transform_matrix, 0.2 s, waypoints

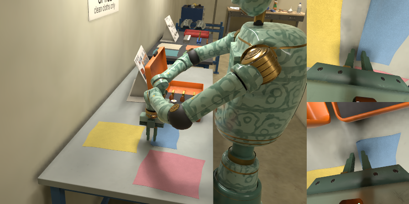R 433 -128 26, 0 1 -100, -100 -3 0, 20. L 427 54 24, 0 0 -100, -100 -2 0, 20. Base. Camera 225 1215 726, 16 -90 -40, -98 -19 5
right matrix: 0.027 -1.000 -0.001 0.433 -1.000 -0.027 0.010 -0.128 -0.010 0.001 -1.000 0.026; gripper: 0.020
left matrix: 0.018 -1.000 -0.001 0.427 -1.000 -0.018 -0.004 0.054 0.004 0.001 -1.000 0.024; gripper: 0.020
base: 0.000 0.000 0.000

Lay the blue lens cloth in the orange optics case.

right matrix: 0.027 -1.000 -0.001 0.434 -1.000 -0.027 0.011 -0.128 -0.011 0.001 -1.000 0.045
left matrix: 0.018 -1.000 0.001 0.431 -1.000 -0.018 -0.004 0.054 0.004 -0.001 -1.000 0.043
